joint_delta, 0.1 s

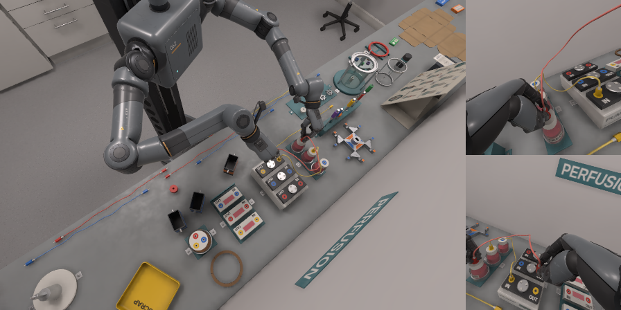R joints 42 73 -44 127 43 -71 98, 591 -191 1038, 17 33 -93, 90 -44 1, 0, tips 17 42 123, 25 62 127, 6 38 117, -14 43 56. L joints 59 38 -61 76 73 -40 25, 699 22 905, -10 -35 -93, -90 44 -7, 0, tips 17 -44 121, 25 -63 127, 6 -35 117, -14 -43 57. Torso joints 665. Base. Camera 580 -574 1780, -13 38 -92, 89 45 6

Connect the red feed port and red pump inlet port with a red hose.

R500500501500501500500500t507541475i497458476m500492494r500500500 L503502500504498491506500t509458470i497538482m500510492r500500500 B500500500
